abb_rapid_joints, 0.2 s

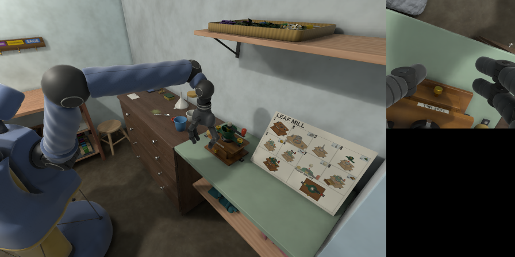R joints 20 147 -52 87 -77 52 -6, 183 -941 153, -1 1 -100, 46 89 1, 59, tips 0 -41 176, 15 40 178, -15 40 178. Torso joints 272. Base. Camera -509 -1015 699, 82 14 -56, 16 -99 -2
MoveAbsJ [20.4,146.9,-51.6,87.2,-76.7,52.5,-5.6], vmax, fine, tool0;
g_MoveTo 59.2;
Set_thumb [0.0,-41.5,176.4];
Set_index [15.2,40.3,177.9];
Set_middle [-15.2,40.3,178.0];
Set_torso [272.4];
Set_base [0.0,0.0,0.0];

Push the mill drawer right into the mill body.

Stop;
